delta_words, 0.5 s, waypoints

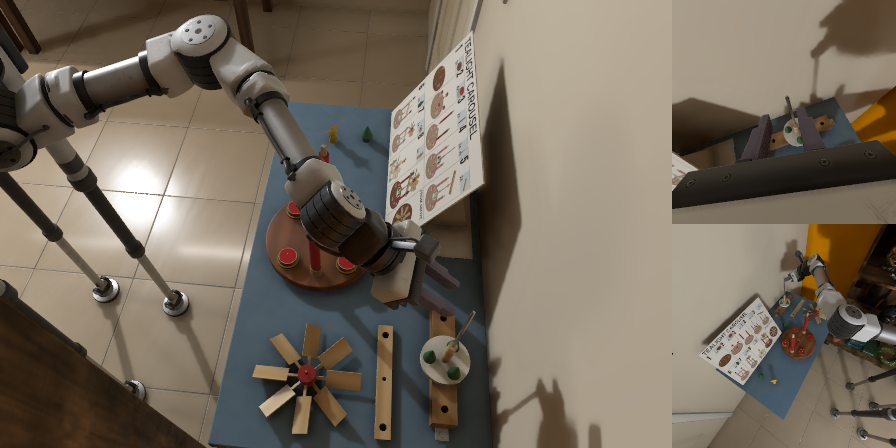R 161 660 301, 74 64 -20, -26 0 -96, 34. Base. Camera 940, 0 84 54, 100 0 0

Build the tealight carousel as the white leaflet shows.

R right 23 down 5 near 14 cw 1 B500500500
